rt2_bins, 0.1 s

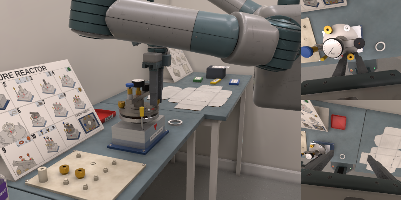R 591 -109 368, 0 0 -100, 0 -100 0, 128. L 437 127 140, 3 2 -100, 2 -100 -2, 29. Base. Camera 42 1028 414, 40 -88 -27, -91 -41 -2

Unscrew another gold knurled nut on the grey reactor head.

0 128 128 128 128 128 128 0 128 128 128 129 130 85 197 128 128 128
